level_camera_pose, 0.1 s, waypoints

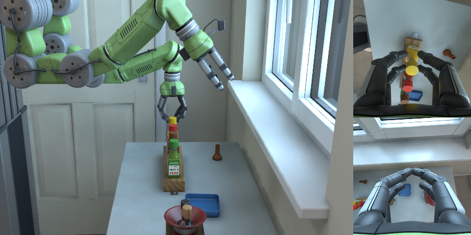R 129 282 1149, 61 79 0, 0 0 -100, 0, tips 18 -6 146, 18 7 145, -18 24 146, -18 -24 146. L -15 549 1614, 0 100 -1, 98 0 18, 20, tips 18 18 146, 18 -18 147, -18 -20 147, -18 19 147. Base. Camera 719, 0 32 95, 100 -1 0
R532571537561579500500500400000t500500500i500500500m500500500r500500500 L496637653500600499598500518020t500500500i500500500m500500500r500500500 B500500500

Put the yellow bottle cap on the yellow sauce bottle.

Rt500502499i500498499 L499637653500600500595500468020t500501500m500533484r500468485
